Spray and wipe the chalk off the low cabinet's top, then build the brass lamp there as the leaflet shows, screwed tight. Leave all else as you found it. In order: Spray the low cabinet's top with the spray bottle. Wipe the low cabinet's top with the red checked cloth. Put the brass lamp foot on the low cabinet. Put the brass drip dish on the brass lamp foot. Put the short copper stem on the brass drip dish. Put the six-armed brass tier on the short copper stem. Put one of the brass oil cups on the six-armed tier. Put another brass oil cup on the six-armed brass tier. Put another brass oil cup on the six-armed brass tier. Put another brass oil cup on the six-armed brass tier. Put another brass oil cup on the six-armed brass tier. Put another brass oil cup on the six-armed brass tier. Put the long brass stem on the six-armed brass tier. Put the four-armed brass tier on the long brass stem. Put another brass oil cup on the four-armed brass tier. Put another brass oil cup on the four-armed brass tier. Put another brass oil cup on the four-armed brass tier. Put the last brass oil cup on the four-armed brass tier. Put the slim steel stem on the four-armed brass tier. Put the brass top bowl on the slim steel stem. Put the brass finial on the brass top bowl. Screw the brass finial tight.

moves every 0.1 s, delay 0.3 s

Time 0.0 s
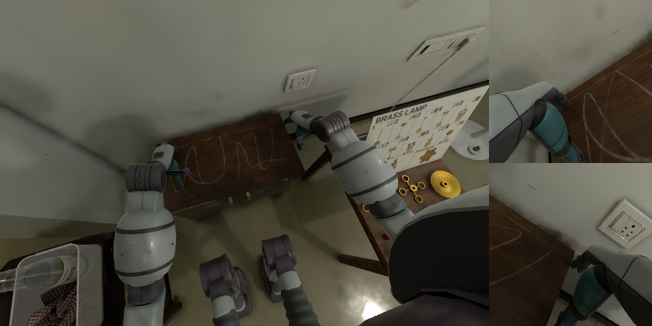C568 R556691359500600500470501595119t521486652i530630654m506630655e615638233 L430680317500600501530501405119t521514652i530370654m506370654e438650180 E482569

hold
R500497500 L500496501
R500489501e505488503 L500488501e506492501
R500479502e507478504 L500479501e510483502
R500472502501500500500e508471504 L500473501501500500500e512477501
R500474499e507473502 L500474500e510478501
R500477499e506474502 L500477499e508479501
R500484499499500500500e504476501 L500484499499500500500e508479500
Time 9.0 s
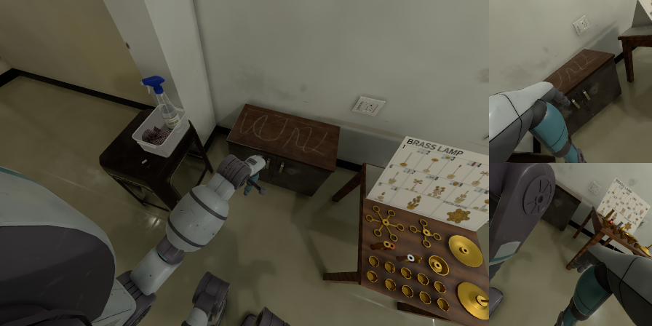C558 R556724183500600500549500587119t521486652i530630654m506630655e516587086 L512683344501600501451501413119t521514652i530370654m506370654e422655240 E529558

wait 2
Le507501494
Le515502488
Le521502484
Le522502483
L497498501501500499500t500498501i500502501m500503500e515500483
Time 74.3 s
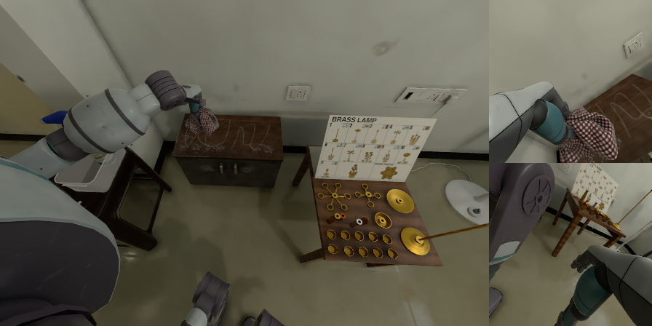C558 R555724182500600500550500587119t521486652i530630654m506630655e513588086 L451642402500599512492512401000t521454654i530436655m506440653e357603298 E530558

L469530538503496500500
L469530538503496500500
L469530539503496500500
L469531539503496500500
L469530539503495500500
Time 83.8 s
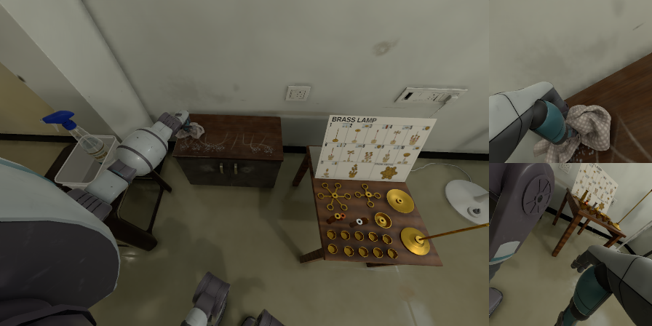C558 R555724182500600500550500587119t521486652i530630654m506630655e513588086 L423701435498598520507520402000t520453654i530436655m506439652e385632291 E530558

L561505496500507499500
L560505496500507500500
L561504497500507500500
L560504497499507500500
L560504497500507499500
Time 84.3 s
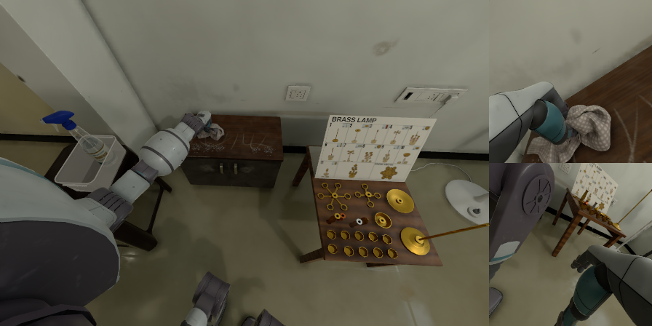C558 R555724182500600500550500587119t521486652i530630654m506630655e513588086 L453701433501598521496521402000t520453654i530436655m506439652e398637294 E530558

L560503496500507499500
L560503496500507499500
L561503497500507500500
L560502497500507500500
L560502497500507500500
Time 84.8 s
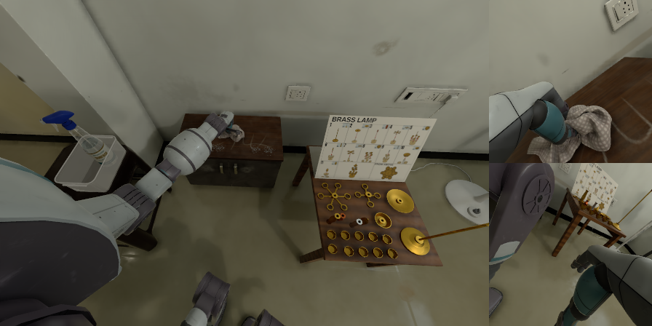C558 R555724182500600500550500587119t521486652i530630654m506630655e513588086 L482700431503598520485520403000t521453654i530436655m506439652e413641298 E530558

L559502497500507499500
L559501497500507499500
L559501497500507500500
L560501497500507500500
L559501497500507500500
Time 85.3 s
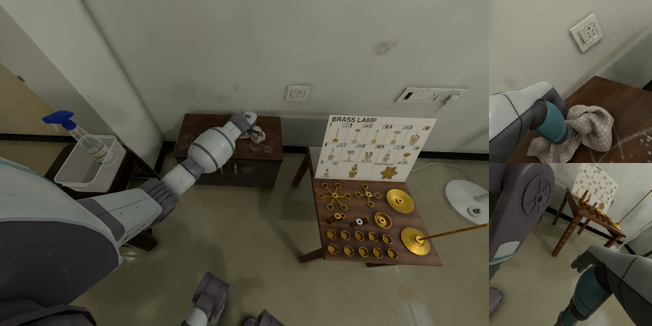C558 R555724182500600500550500587119t521486652i530630654m506630655e513588086 L512700430505598520473520406000t521453654i530436655m506439652e430642303 E530558

L556500494500507499500
L540500481500506499500
L517502469500504500500
L484504472500500500500
L458506485500496500500
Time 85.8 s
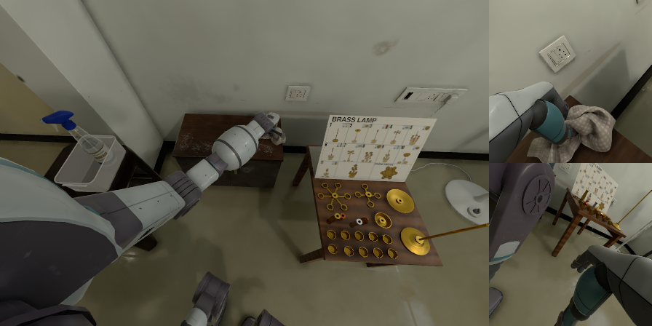C558 R555724182500600500550500587119t521486652i530630654m506630655e513588086 L540700427507598518462520410000t521453654i530436655m506439652e448639308 E530558

L442507497500494499500
L438508501500493500500
L436508503500492501500
L437508503499492501500
L436508503499493501500
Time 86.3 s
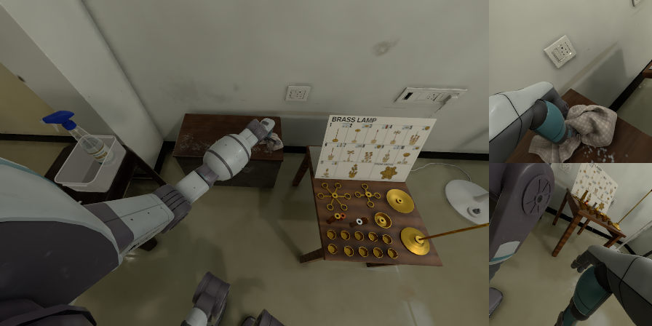C558 R555724182500600500550500587119t521486652i530630654m506630655e513588086 L528701419508598519465521409000t521453654i530436655m506439652e440645299 E530558

L436508503500493501500
L436508502500492501500
L436507502500492501500
L436507502500492501500
L436506503500493501500
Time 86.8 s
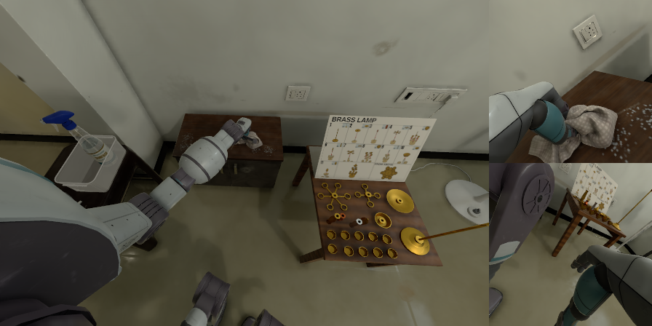C558 R555724182500600500550500587119t521486652i530630654m506630655e513588086 L499701420505598520477521405000t521453654i530436655m506439652e422646293 E530558

L437506502500493501500
L436506502500492501500
L437505502500492501500
L437505502500492501500
L437504502500492501500
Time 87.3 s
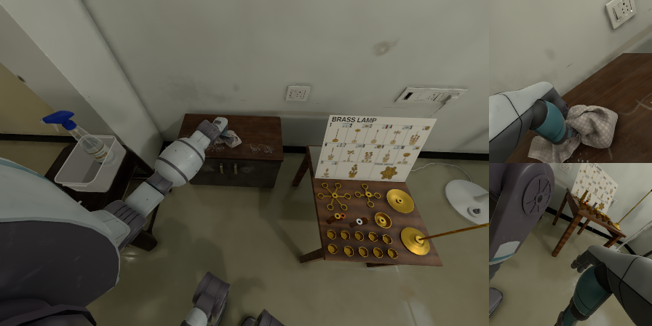C558 R555724182500600500550500587119t521486652i530630654m506630655e513588086 L469701421503598520489521403000t521453654i530436655m506439652e407644287 E530558

L438504502500492501500
L437503502500493501500
L438503502500493501500
L437502502500492501500
L439502501500492500500
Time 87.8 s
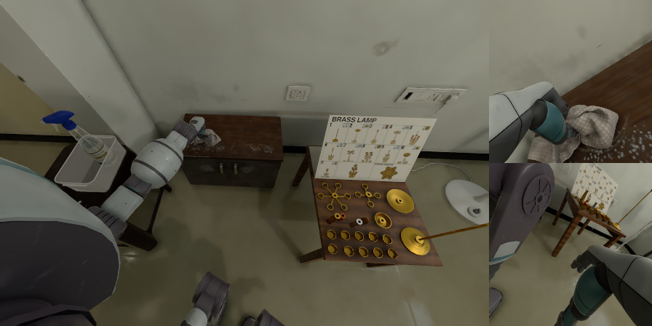C558 R555724182500600500550500587119t521486652i530630654m506630655e513588086 L440701423500598521502521402000t521453654i530436655m506439652e395641281 E530558

L443502492500493501500
L452502482500494501500
L471503475500495501500
L486504476
L497504484
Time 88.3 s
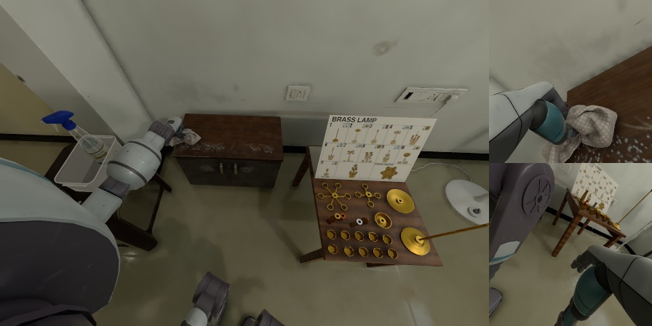C558 R555724182500600500550500587119t521486652i530630654m506630655e513588086 L411701421497598520513520403000t520453654i530436655m506439652e384637276 E530558

L498504493
hold
hold
hold
hold
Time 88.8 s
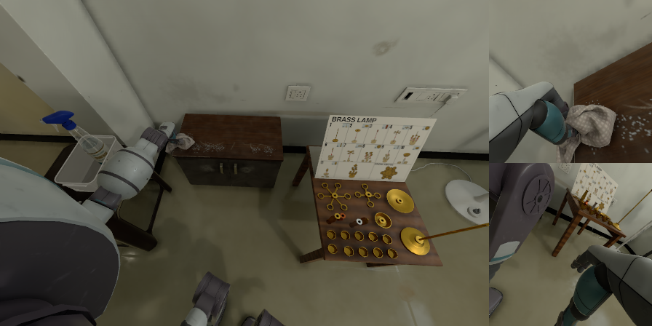C558 R555724182500600500550500587119t521486652i530630654m506630655e513588086 L406701414496598520516521403000t520453654i530436655m506439652e381637268 E530558

hold
hold
L504504499500501500500
L515504498500502500500
L530504498500504500500
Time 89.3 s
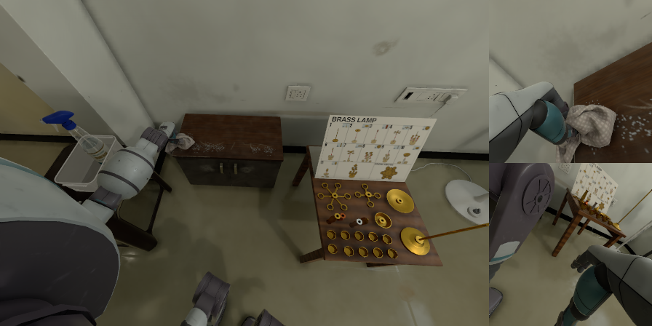C558 R555724182500600500550500587119t521486652i530630654m506630655e513588086 L406701414496598520516520403000t520453654i530436655m506439652e381637268 E530558

L544505498500505500500
L554505498500507500500
L559505497500507500500
L559505497500508500500
L559505497499508499500
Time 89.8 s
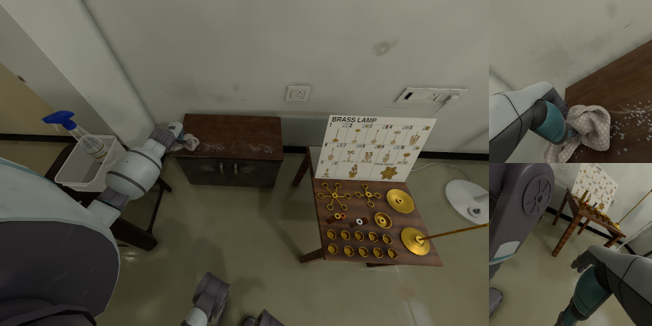C558 R555724182500600500550500587119t521486652i530630654m506630655e513588086 L419701413497598520511521403000t520453654i530436655m506439652e384639268 E530558

L558505497499508499500
L559504497500507499500
L560504497500507499500
L559504497500508499500
L558504498500508500500
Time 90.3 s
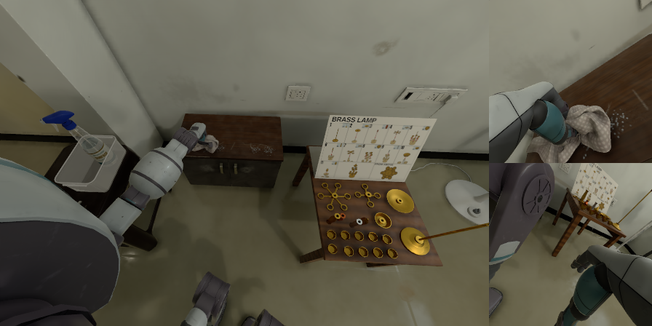C558 R555724182500600500550500587119t521486652i530630654m506630655e513588086 L447701412500598520498520402000t520453654i530436655m506439652e395644272 E530558

L558503497500508500500
L559503497500507499500
L559502497500508499500
L559502498500508499500
L558502498500508500500
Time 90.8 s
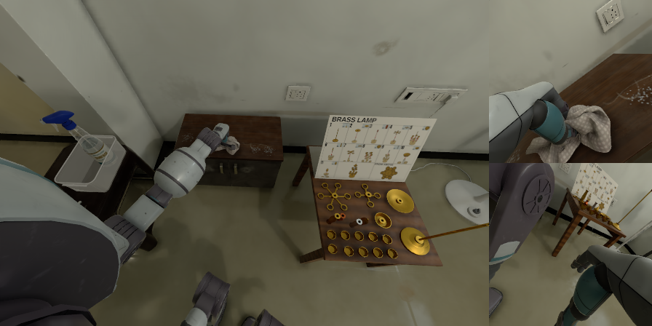C558 R555724182500600500550500587119t521486652i530630654m506630655e513588086 L476701410502598520485520403000t520453654i530436655m506439652e408648276 E530558

L558501498500507499500
L558501497500507499500
L558501497500508499500
L558501498500508500500
L558500498500508500500
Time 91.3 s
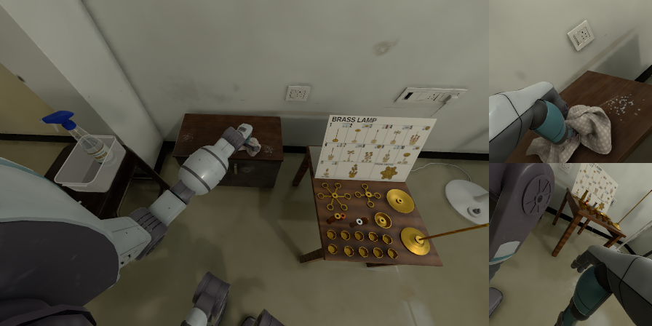C558 R555724182500600500550500587119t521486652i530630654m506630655e513588086 L505700409505598519473520406000t520453654i530436655m506439652e423650282 E530558

L558500498500508499500
L554500492500507499500
L546500482500507499500
L523501474
L490503475501501500500
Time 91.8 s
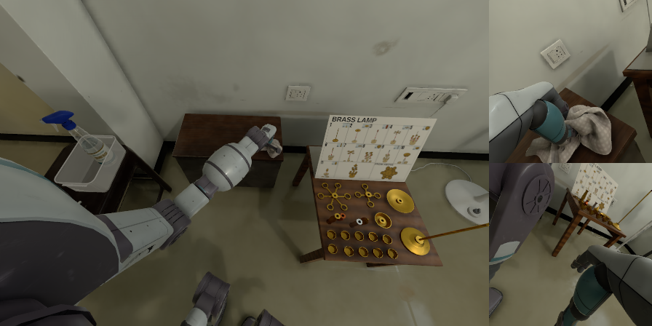C558 R555724182500600500550500587119t521486652i530630654m506630655e513588086 L534700407508598518461520410000t520453654i530436655m506439652e439649289 E530558

L462505482500496500500
L447506493500494499500
L441507501500492500500
L439508504500492500500
L439508503499492500500
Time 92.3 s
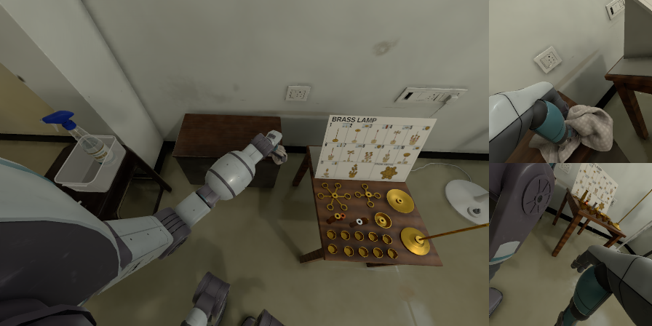C558 R555724182500600500550500587119t521486652i530630654m506630655e513588086 L535700397508598519459520411000t520453654i530436655m506439652e440651283 E530558

L437508503499492501500
L437508503500492501500
L437508503500491501500
L438508502500491501500
L438507502500492501500
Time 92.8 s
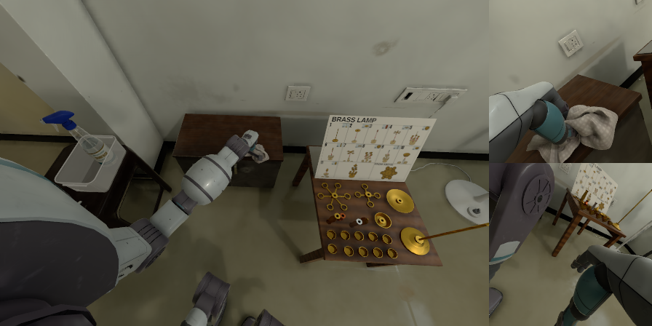C558 R555724182500600500550500587119t521486652i530630654m506630655e513588086 L507701399507598519471521406000t520453653i530436655m506439652e424652275 E530558

L438507502500492501500
L438507503500492501500
L438506502500491501500
L437506503500491501500
L438505502500491501500
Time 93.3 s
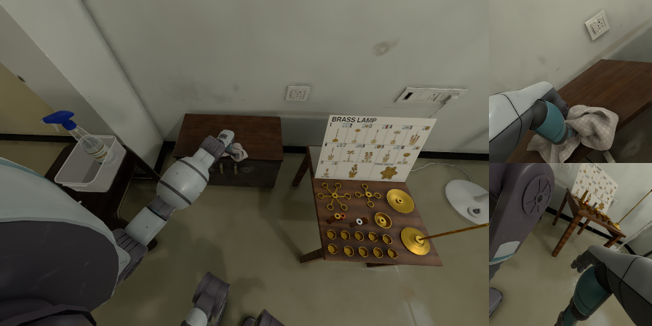C558 R555724182500600500550500587119t521486652i530630654m506630655e513588086 L478701400504598520485521403000t520453653i530436655m506439652e410651267 E530558

L438505503500492501500
L438504502500492501500
L438504502500492501500
L439504502500491501500
L439503503500491501500
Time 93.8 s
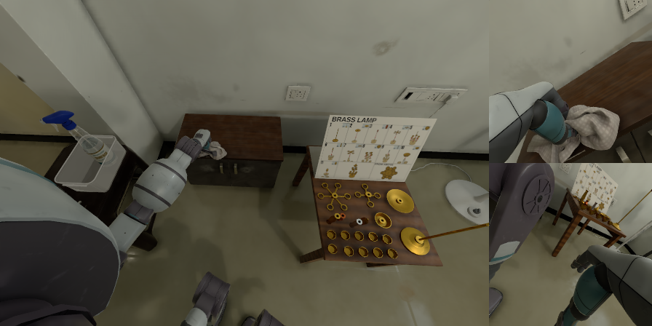C558 R555724182500600500550500587119t521486652i530630654m506630655e513588086 L449701401501598521498521402000t520453654i530436655m506439652e399648261 E530558

L440503502500492501500
L441502502500492501500
L448502502500493501500
L459502502500494501500
L473501502500496501500
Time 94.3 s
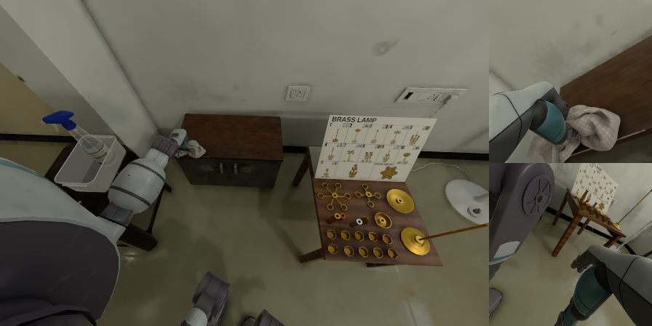C558 R555724182500600500550500587119t521486652i530630654m506630655e513588086 L420701402498598520511521403000t520453654i530436655m506439652e389644257 E530558

L486501501
hold
hold
hold
hold
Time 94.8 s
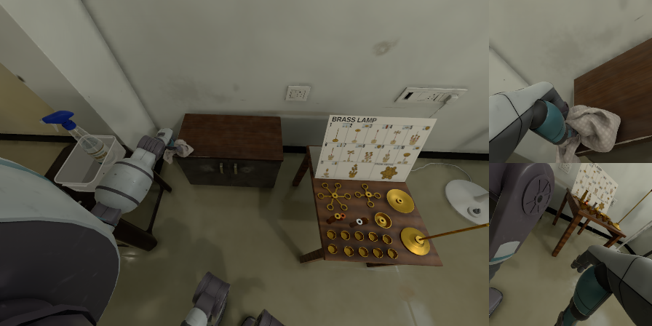C558 R555724182500600500550500587119t521486652i530630654m506630655e513588086 L406701403496598520518520404000t520453654i530436655m506439652e384641255 E530558

hold
hold
hold
L500499500
L499492500
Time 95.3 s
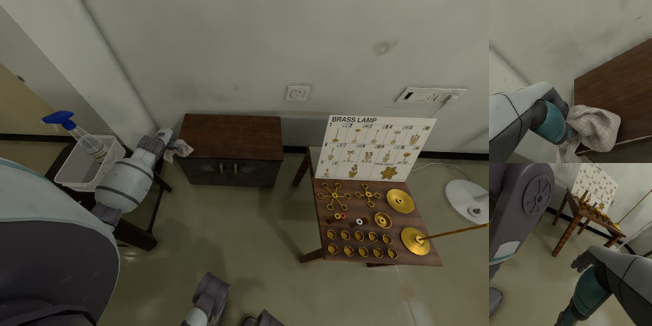C558 R555724182500600500550500587119t521486652i530630654m506630655e513588086 L405701403496598520518520404000t520453654i530436655m506439652e385641255 E530558

L497482500
L494466500500499500500
L493455498499498499500
L488449496498496499500
L483450494497494499500
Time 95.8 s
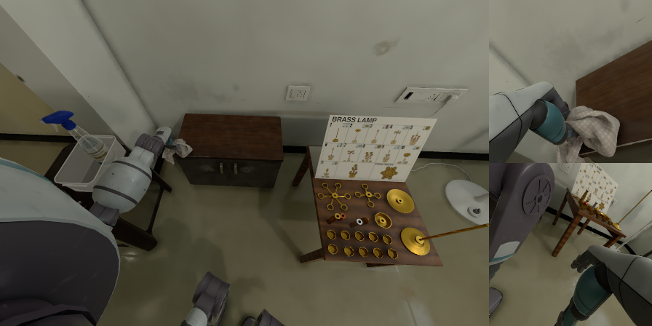C558 R555724182500600500550500587119t521486652i530630654m506630655e513588085 L405696402496598520518520404000t520453654i530436655m506439652e384641255 E530558

L478451492496492499500
L476453491496491499500
L475454491496491499500e484488505
L476457492496492499500
L480465493496493499500
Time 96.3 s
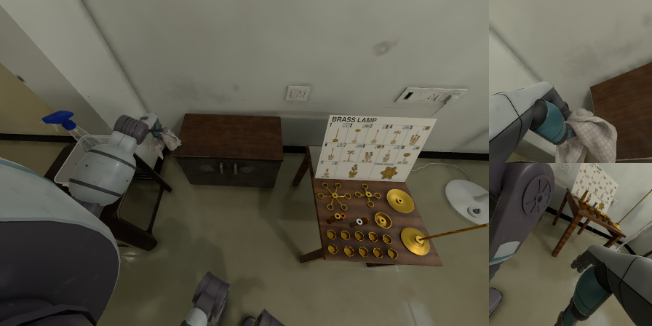C558 R555724182500600500550500587119t521486652i530630654m506630655e513588086 L397672399496599516527516405000t520453654i530436655m506439652e376636255 E530558

L486476495497495500500
L493487498
hold
hold
hold
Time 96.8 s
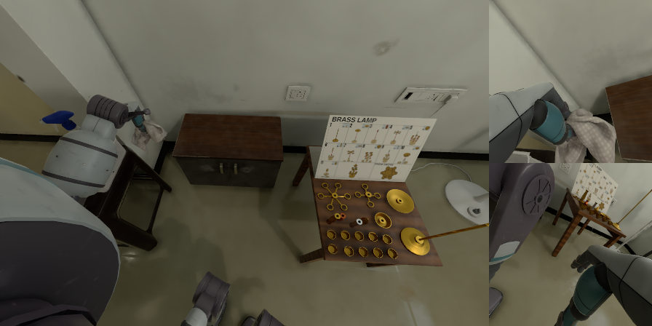C558 R555724182500600500550500587119t521486652i530630654m506630655e513588086 L388655396496599510538511408000t520453654i530436655m506439652e371632257 E530558

hold
hold
hold
hold
hold
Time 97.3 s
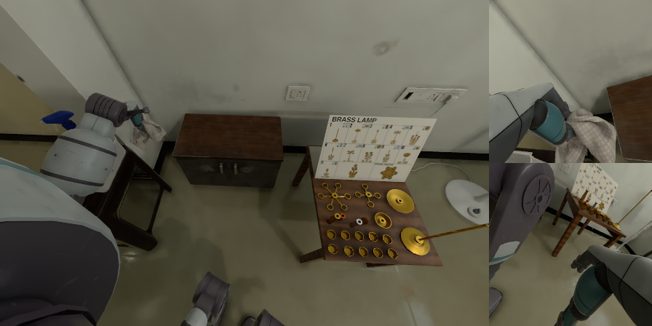C558 R555724182500600500550500587119t521486652i530630654m506630655e513588086 L388655396496599510538511408000t520453654i530436655m506439652e370632258 E530558

hold
hold
hold
hold
hold
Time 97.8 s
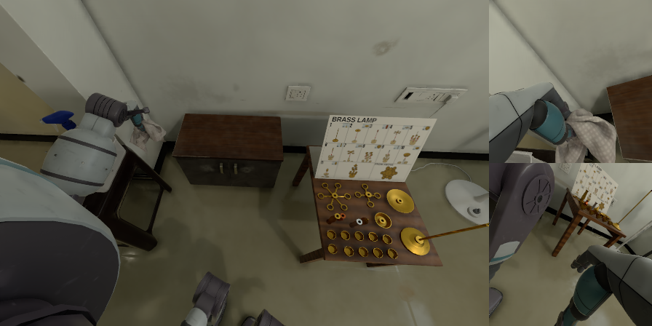C558 R555724182500600500550500587119t521486652i530630654m506630655e513588086 L388655396496599510538511408000t520453654i530436655m506439652e370632258 E530558

hold
hold
hold
hold
hold
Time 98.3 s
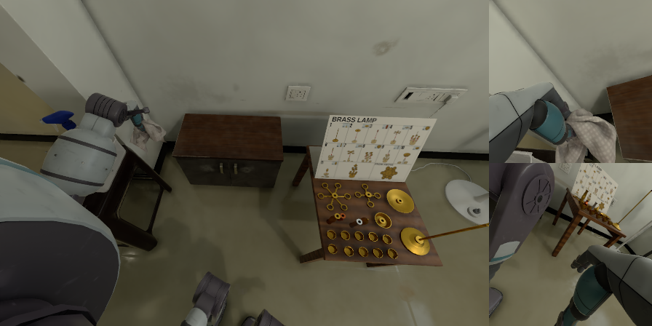C558 R555724182500600500550500587119t521486652i530630654m506630655e513588086 L388655396496599510538511408000t520453654i530436655m506439652e370632258 E530558

hold
hold
hold
L506496495500502500500
L514492490500504500500
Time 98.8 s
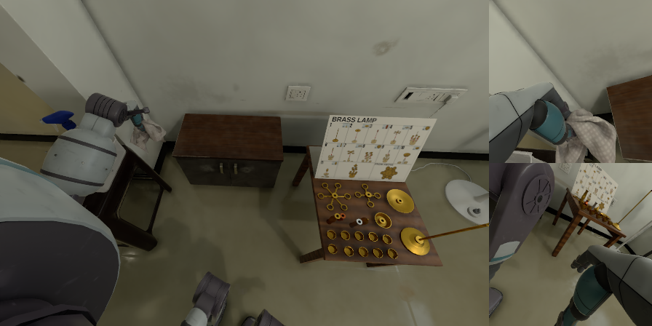C558 R555724182500600500550500587119t521486652i530630654m506630655e513588086 L388655396496599510538511408000t520453654i530436655m506439652e370632258 E530558

L525485483500507500500
L532481478499509500500
L537479474499510499500
L539478473500511499500
L539478473500511499500
L539477474499511500500
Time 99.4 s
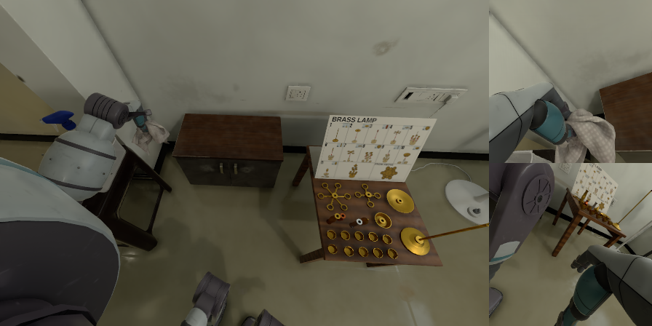C558 R555724182500600500550500587119t521486652i530630654m506630655e513588086 L396650390496599510530511405000t520453654i530436655m506439652e369631254 E530558

L538478474499511500500e492493500
L536479476499511500500e492493501
L528484480499508499500e494495501
L520488487499506499500
L510494493
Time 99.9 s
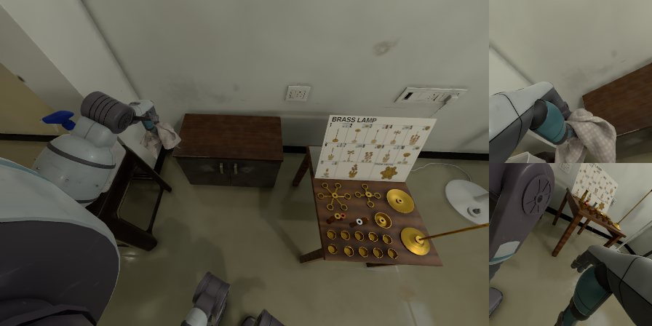C558 R555724182500600500550500587119t521486652i530630654m506630655e513588086 L415638376498599511512511401000t520453654i530436655m506439652e366629251 E530558

L504497498
hold
hold
hold
hold
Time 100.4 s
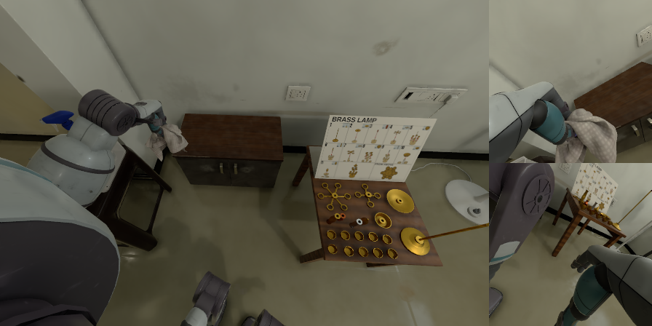C558 R555724182500600500550500587119t521486652i530630654m506630655e513588086 L424633370499599511503511401000t520453654i530436655m506439652e364627251 E530558

hold
B499500503
B496499514
B491498531
B485497550
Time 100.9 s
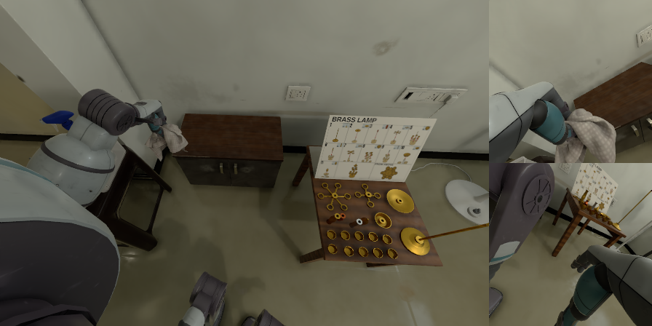C558 R555724182500600500550500587119t521486652i530630654m506630655e513588086 L424633370500599510503510401000t520453654i530436655m506439652e365627252 E530558

B481496563
B478496570
B479496569
B481496563
B485496550
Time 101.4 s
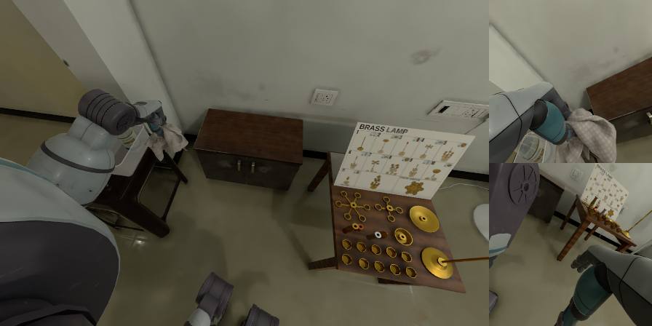C558 R555724182500600500550500587119t521486652i530630654m506630655e511588086 L424633370500599510503510401000t520453654i530436655m506439652e366627255 E530558

B490498533
B496499515
hold
hold
hold
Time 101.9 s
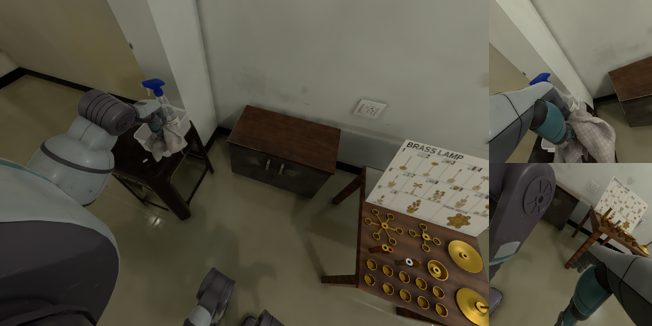C558 R555724182500600500550500587119t521486652i530630654m506630655e513588086 L424633370500599511503511401000t520453654i530436655m506439652e365628253 E530558

hold
hold
hold
hold
hold
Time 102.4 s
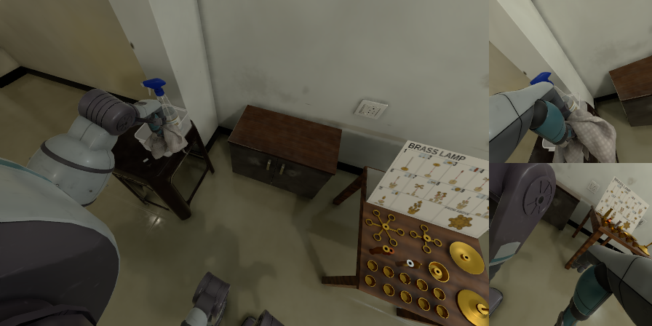C558 R555724182500600500550500587119t521486652i530630654m506630655e513588086 L424633370500599510503510401000t520453654i530436655m506439652e365627252 E530558

hold
hold
hold
hold
hold
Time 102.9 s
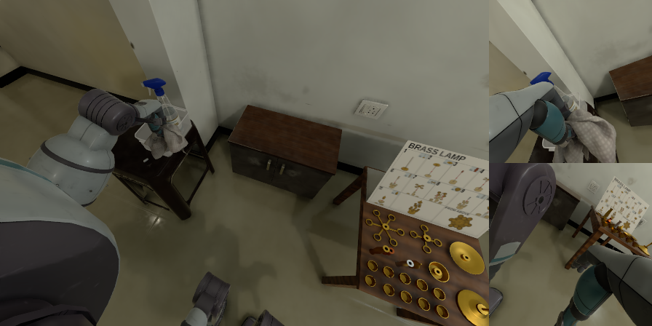C558 R555724182500600500550500587119t521486652i530630654m506630655e513588086 L424633370500599510503510401000t520453654i530436655m506439652e365627252 E530558

hold
hold
hold
hold
hold
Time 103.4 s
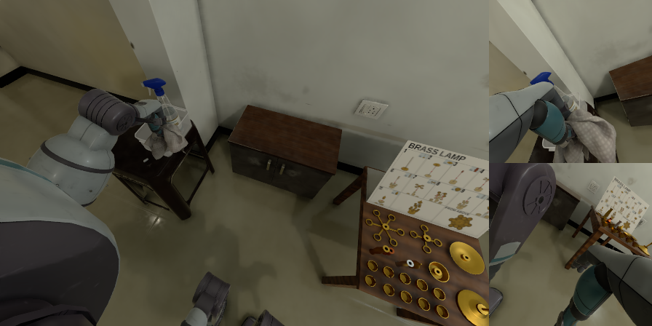C558 R555724182500600500550500587119t521486652i530630654m506630655e513588086 L424633370500599510503510401000t520453654i530436655m506439652e364627252 E530558

hold
hold
hold
hold
hold
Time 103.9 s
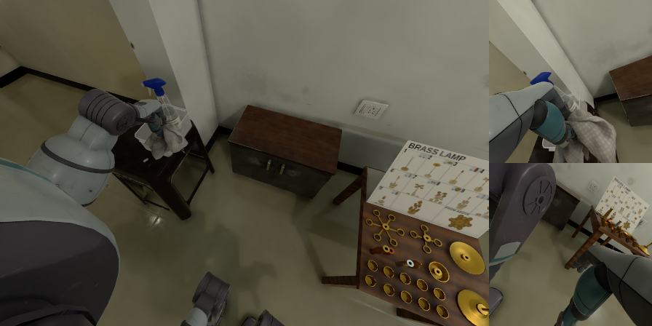C558 R555724182500600500550500587119t521486652i530630654m506630655e513588086 L424633370500599510503510401000t520453654i530436655m506439652e364627252 E530558

hold
L492494500499495498500
L484487501499491496500
L477482503498486494500
L475482505497483493500
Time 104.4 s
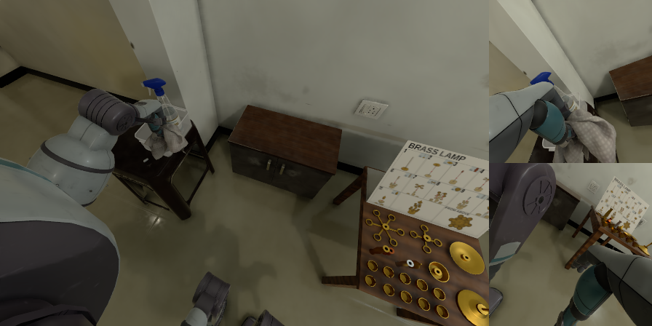C558 R555724182500600500550500587119t521486652i530630654m506630655e513588086 L424633370500599510503510401000t520453654i530436655m506439652e364627252 E530558

L475484507496482494500
L477487509495482495500
L481492513494482496500
L485498517493481497500
L490507521491482499500
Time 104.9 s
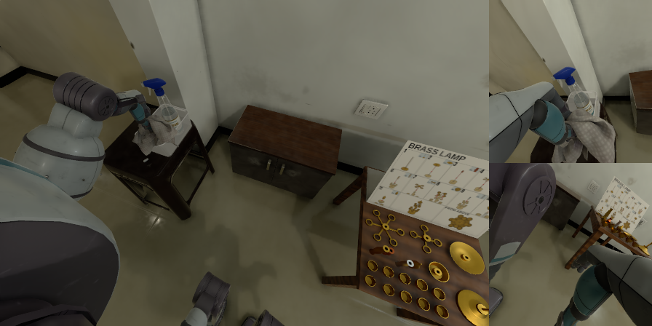C558 R555724182500600500550500587119t521486652i530630654m506630655e513588086 L413625372508599507530504405000t520453653i530436655m506439653e368630255 E530558

L495514524490483500500
L498521526490484501500
L499527525490485502500
L500533520492488502500
L500536513495492501500
